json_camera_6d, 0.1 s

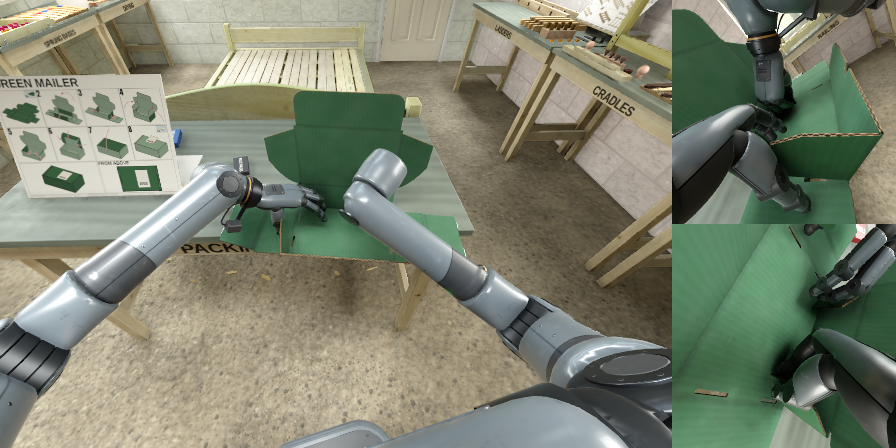R 102 -14 689, 57 34 75, -78 -9 62, 0, tips 17 34 124, 24 51 124, 6 47 121, -13 49 119. L -82 -1 663, 25 57 78, -90 43 -3, 90, tips 18 7 123, 28 -100 124, 6 -100 125, -17 -100 121. Base. Head -15 48. Camera 1304, 0 -67 -74
{"right": {"position": [0.102, -0.014, 0.689], "rotation": [-0.277, 0.938, -0.210, -0.777, -0.090, 0.623], "gripper": 0.000, "thumb": [0.017, 0.034, 0.124], "index": [0.024, 0.051, 0.124], "middle": [0.006, 0.047, 0.121], "ring": [-0.013, 0.049, 0.119]}, "left": {"position": [-0.082, -0.001, 0.663], "rotation": [0.355, 0.697, -0.623, -0.902, 0.431, -0.031], "gripper": 0.090, "thumb": [0.018, 0.007, 0.123], "index": [0.028, -0.100, 0.124], "middle": [0.006, -0.100, 0.125], "ring": [-0.017, -0.100, 0.121]}, "base": [0.000, 0.000, 0.000], "head": [-0.260, 0.840]}

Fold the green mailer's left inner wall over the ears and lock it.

{"right": {"position": [0.105, -0.005, 0.699], "rotation": [-0.269, 0.935, -0.233, -0.762, -0.058, 0.645], "gripper": 0.000, "thumb": [0.021, 0.067, 0.110], "index": [0.023, 0.036, 0.117], "middle": [0.006, 0.047, 0.121], "ring": [-0.013, 0.049, 0.119]}, "left": {"position": [-0.087, -0.003, 0.665], "rotation": [0.330, 0.698, -0.636, -0.910, 0.414, -0.019], "gripper": 0.091, "thumb": [0.020, 0.006, 0.124], "index": [0.029, -0.100, 0.124], "middle": [0.006, -0.100, 0.125], "ring": [-0.017, -0.100, 0.121]}, "base": [0.000, 0.000, 0.000], "head": [-0.259, 0.840]}
